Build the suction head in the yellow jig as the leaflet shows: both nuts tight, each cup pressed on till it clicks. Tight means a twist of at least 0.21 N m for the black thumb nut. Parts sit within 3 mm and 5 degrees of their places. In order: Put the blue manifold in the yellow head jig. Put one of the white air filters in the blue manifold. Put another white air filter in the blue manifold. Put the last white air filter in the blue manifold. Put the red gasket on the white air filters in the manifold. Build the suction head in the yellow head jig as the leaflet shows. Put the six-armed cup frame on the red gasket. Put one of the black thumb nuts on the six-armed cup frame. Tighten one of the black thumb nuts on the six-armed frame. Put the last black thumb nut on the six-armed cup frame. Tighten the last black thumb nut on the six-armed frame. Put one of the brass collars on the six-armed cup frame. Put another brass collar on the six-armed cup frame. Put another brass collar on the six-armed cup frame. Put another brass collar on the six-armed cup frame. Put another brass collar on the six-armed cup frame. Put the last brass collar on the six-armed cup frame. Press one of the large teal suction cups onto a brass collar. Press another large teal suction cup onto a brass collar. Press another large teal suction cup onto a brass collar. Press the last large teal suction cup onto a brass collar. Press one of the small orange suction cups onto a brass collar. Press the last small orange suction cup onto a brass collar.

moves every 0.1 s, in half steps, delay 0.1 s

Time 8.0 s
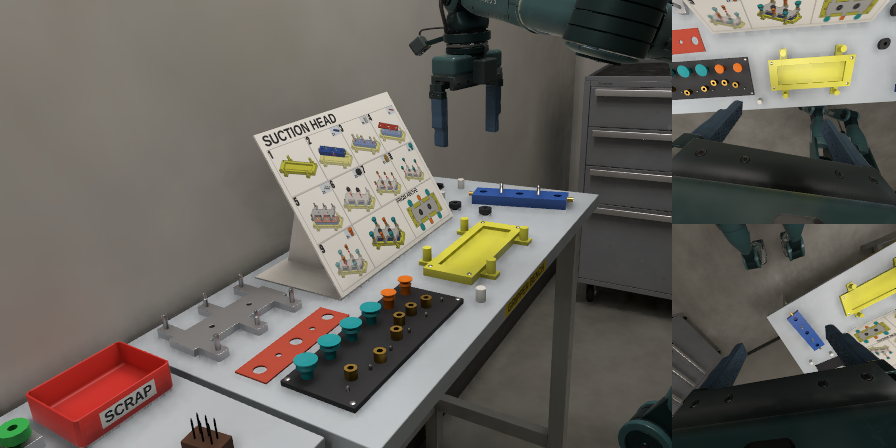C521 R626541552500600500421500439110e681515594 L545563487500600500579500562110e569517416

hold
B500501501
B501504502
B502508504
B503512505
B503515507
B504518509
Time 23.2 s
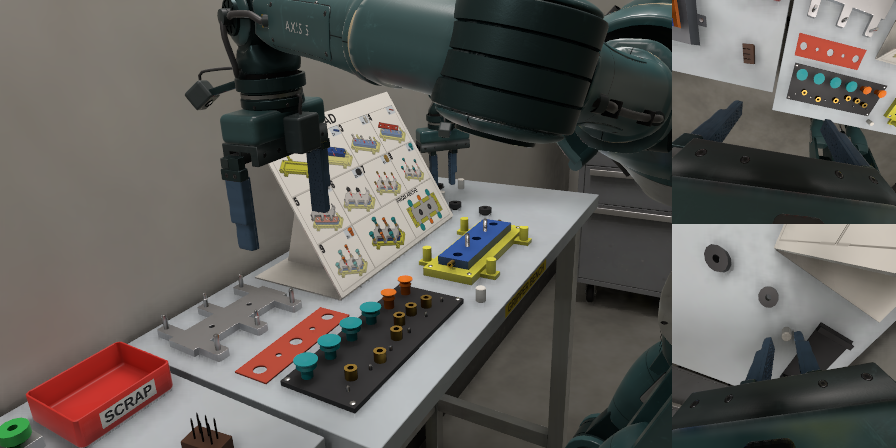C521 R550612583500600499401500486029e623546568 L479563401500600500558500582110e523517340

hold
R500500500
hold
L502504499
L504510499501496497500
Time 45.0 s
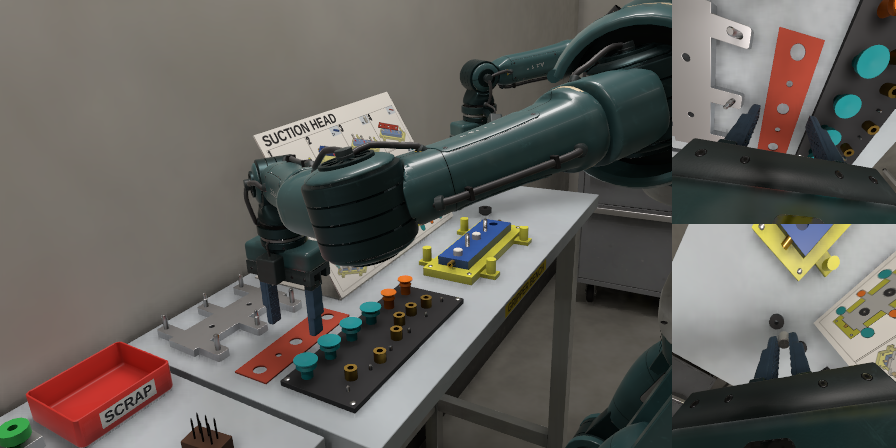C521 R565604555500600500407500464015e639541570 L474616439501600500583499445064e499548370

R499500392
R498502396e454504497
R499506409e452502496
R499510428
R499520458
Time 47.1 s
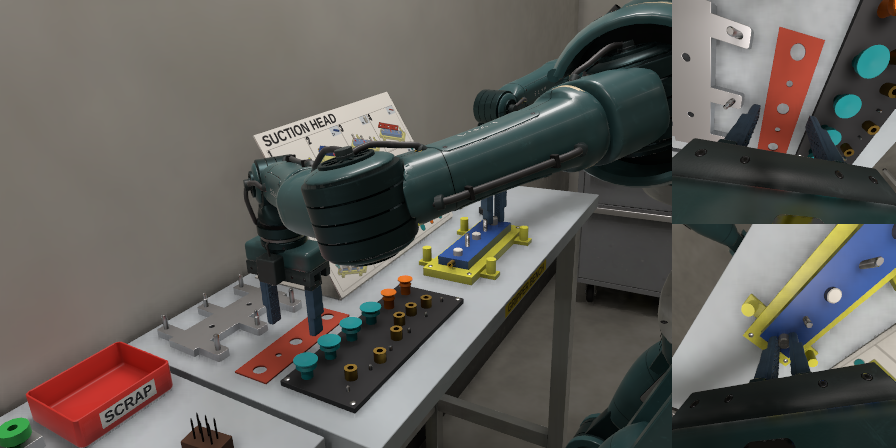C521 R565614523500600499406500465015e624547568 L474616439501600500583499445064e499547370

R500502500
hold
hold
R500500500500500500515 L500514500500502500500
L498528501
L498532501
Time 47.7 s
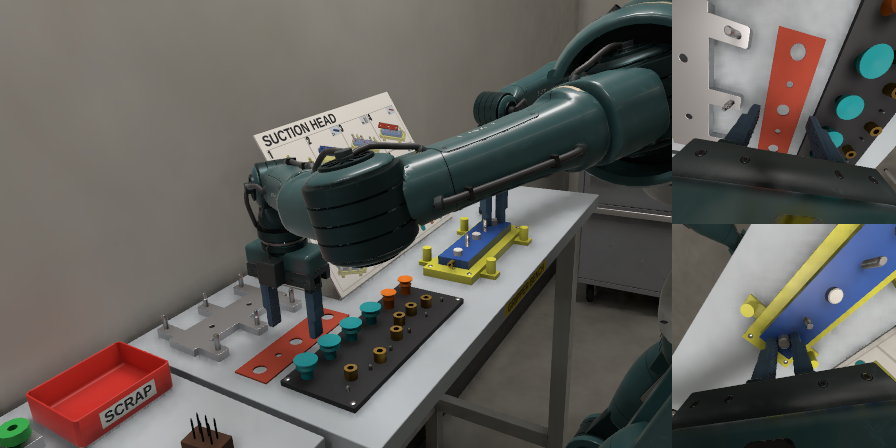C521 R565614523500600499406500465024e624548568 L474618439501600500583499444064e499548370

L500526500
L500516500
L500506500
hold
L500502500500500500478
hold
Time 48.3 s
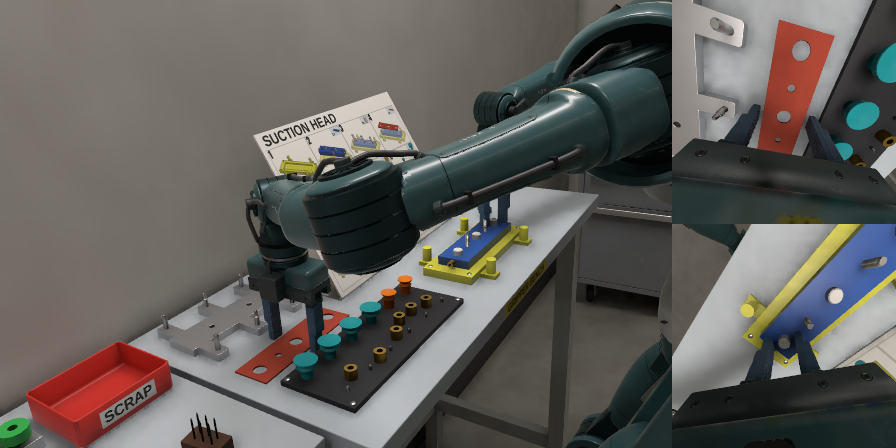C521 R565614523500600499406500465030e624548568 L474623439501600500583499444064e499550371

hold
hold
hold
hold
R500486500 L502484499
R501472504 L503464501
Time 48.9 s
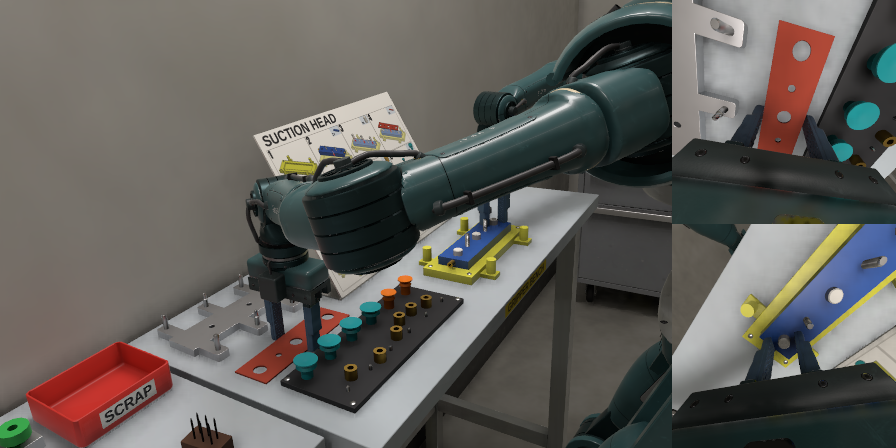C521 R565614523500600499406500465030e624548568 L474622439501600500583499444055e499550371

R513462519 L506432506
R527458539 L511412513
R542462557 L514410514
R551466571 L516424515
R555468574 L520454520
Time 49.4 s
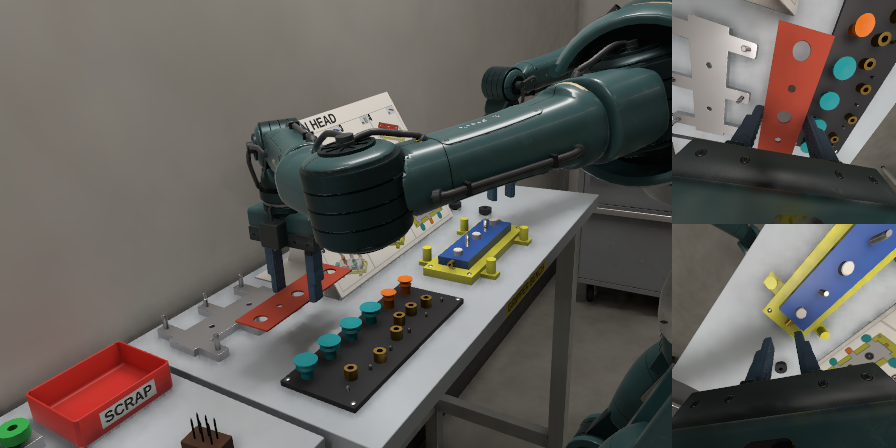C521 R572604533500600499406500465030e634542570 L476602442500600500583500444055e498545370

R553470574502500499500 L527482528
R550472573 L548496544e488496532
R548474568 L568500558
R537480550 L580500567500502500500
R522488530 L582502568
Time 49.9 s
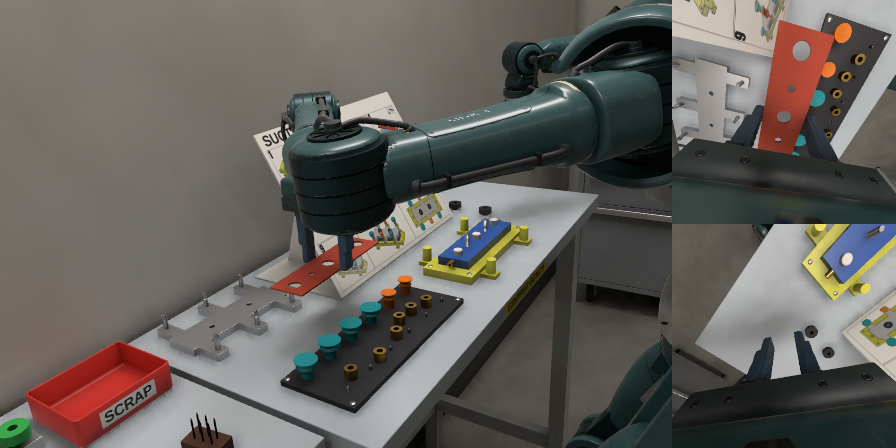C521 R586595553500600500406500465030e658538567 L489598454500600500583499444055e495543377

R508494516 L582502568
R502498506 L582500568
L584500567
L583500565e500504583
L582500566e507502589
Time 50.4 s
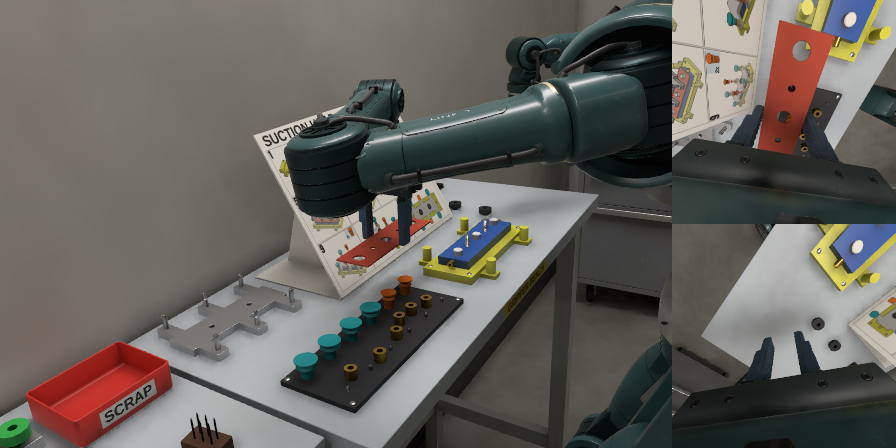C521 R588594556500600500406500465030e662537566 L512598473501600500582499443055e493546398

L582500568e513502593
L585504569
L584506567502502499500
L582512566
L582518566
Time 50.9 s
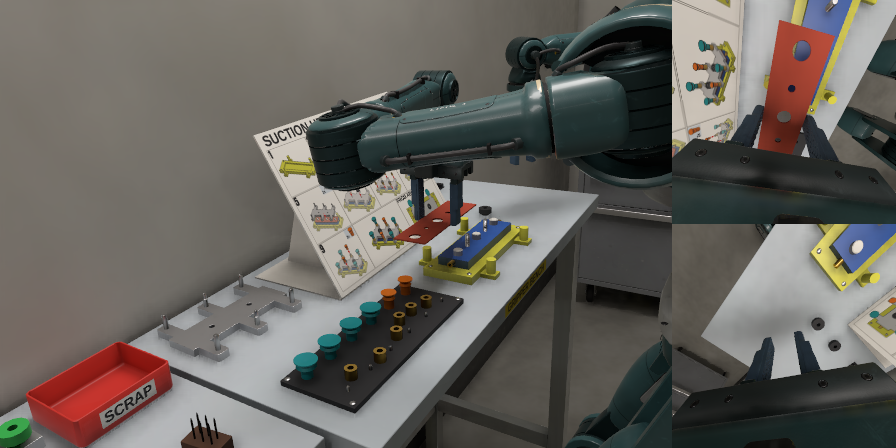C521 R588594556500600500406500465030e662537566 L535599492501600500582499443055e497548424

L576524562
L567528556
L548526538
L527522520
L509512507
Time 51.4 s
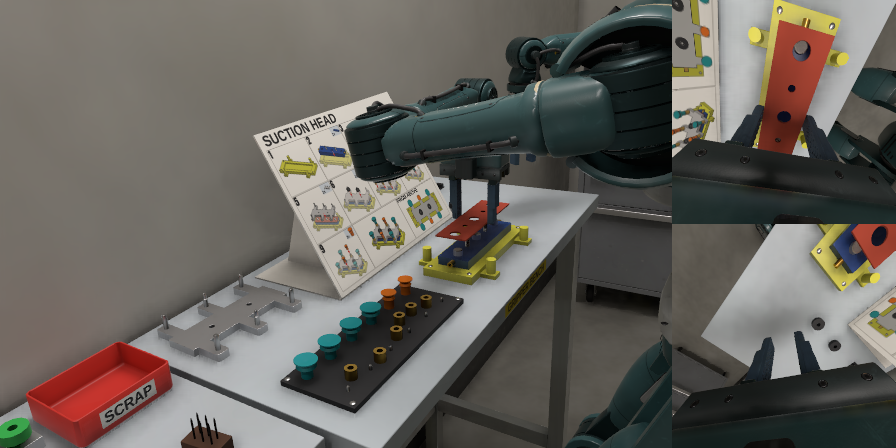C521 R588594556500600500406500465030e662537566 L553606506501600500582499443055e508552444

L501504502
hold
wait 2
L500504500
L500508500
L502510499500502500500
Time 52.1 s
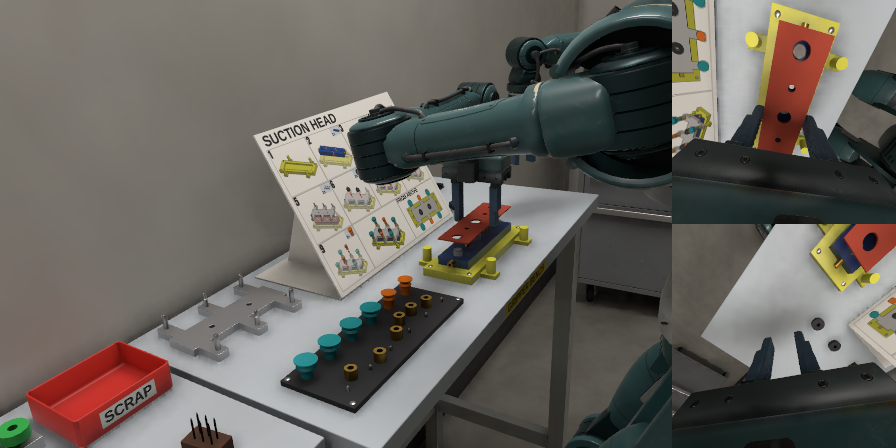C521 R588594556500600500406500465030e662537566 L553607506501600500582499443055e509553445

L502510499
L500510500
L500510500
L500510500
L500510500
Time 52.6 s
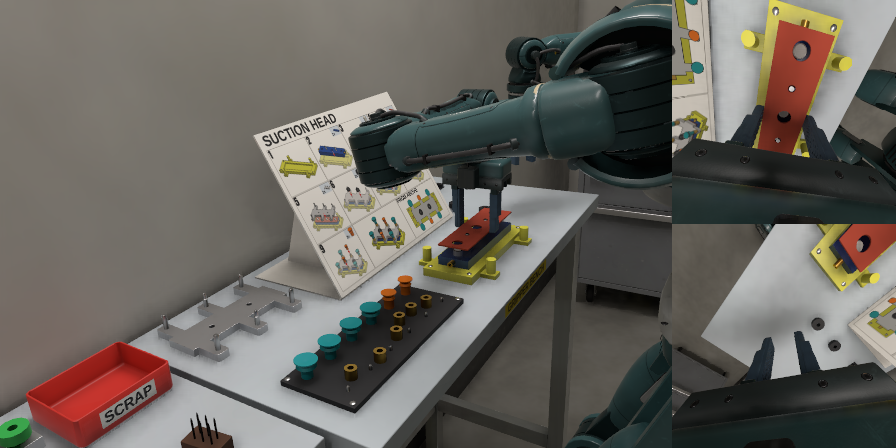C521 R588594556500600500406500465030e662537566 L553610506501600500581499442055e510555445

L500510500
L500510500
L500510500
L500510500
L500510500
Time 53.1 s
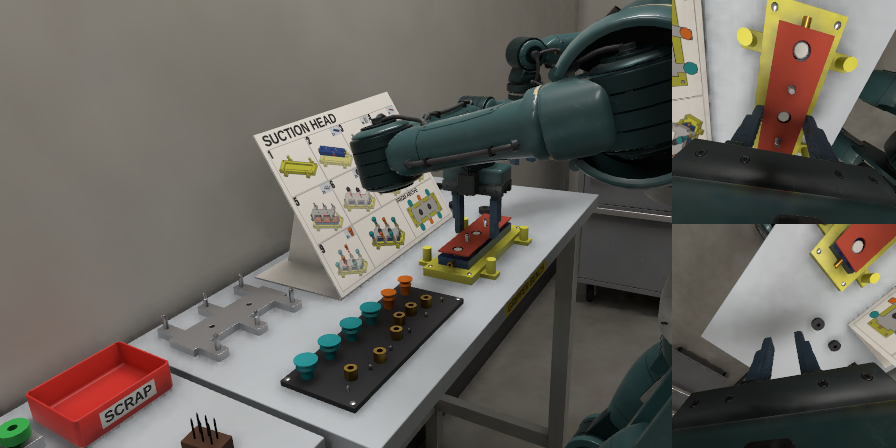C521 R588594556500600500406500465030e662537566 L554613506501600500581499442055e510556444

L500508500
L500504500
hold
hold
L500500500500500500514
hold
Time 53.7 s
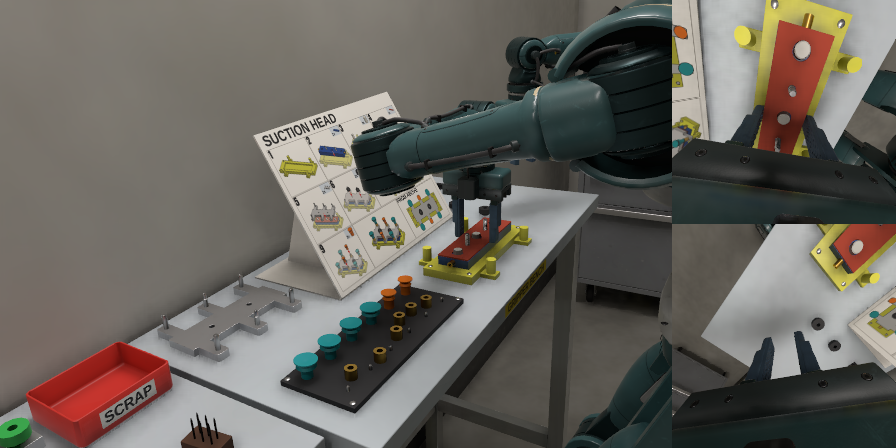C521 R588594556500600500406500465030e662537566 L553615506501600500581499442055e510557444

hold
hold
L500492500
L499476498
L490464491
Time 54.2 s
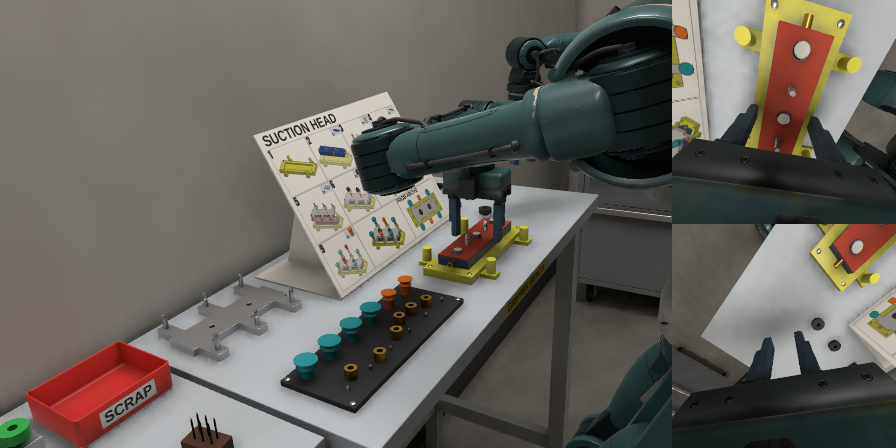C521 R588594556500600500406500465030e662537566 L553614506501600500581499442069e510557444

L475458479e478472480
L457458463
L440466445
L427476435
L425482434498502501500
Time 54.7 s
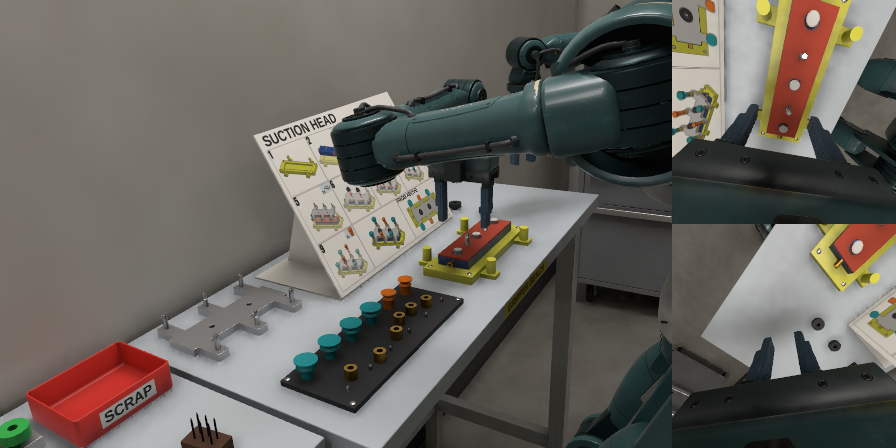C521 R588594556500600500406500465030e662537566 L544604498501600501581500442069e502551435

L424488432
L422494433
L422498433
L423500430e485488406
L422500433e491484410
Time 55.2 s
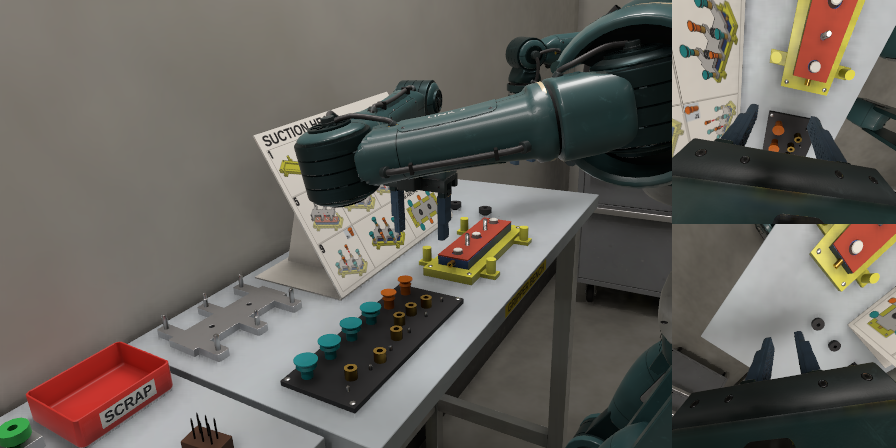C521 R588594556500600500406500465030e662537566 L523601479501600500581500441069e494549410

L419500436e497486416
L418500438500502500500
L415498442
L411500449
L406500460498500501500
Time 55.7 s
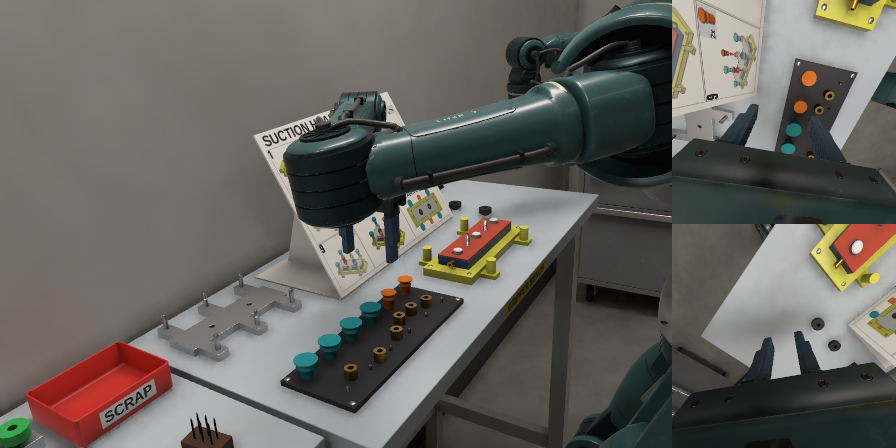C521 R588594556500600500406500465030e662537566 L501601461501600500580500440069e494545386

L403502478
L400502500
L400510517
L403520525501502502500e492498548
L408530527
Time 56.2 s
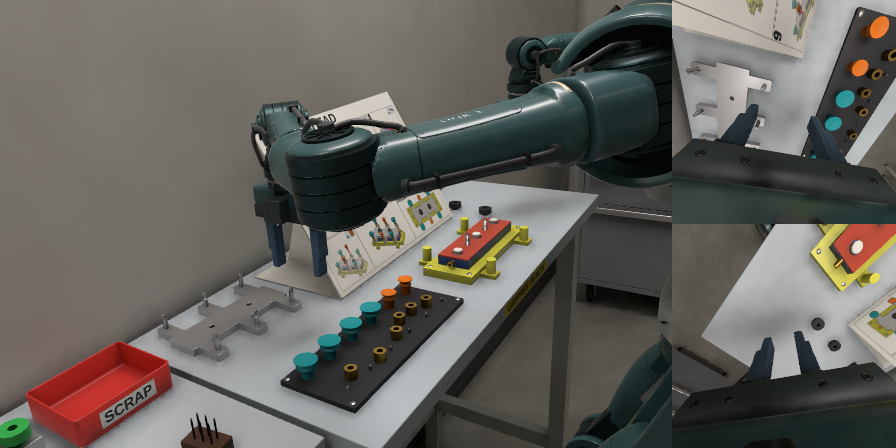C521 R588594556500600500406500465030e662537566 L473602457501600499580499440069e494545385

L412534526
L427534522
L450526516
L474514510
L489506506
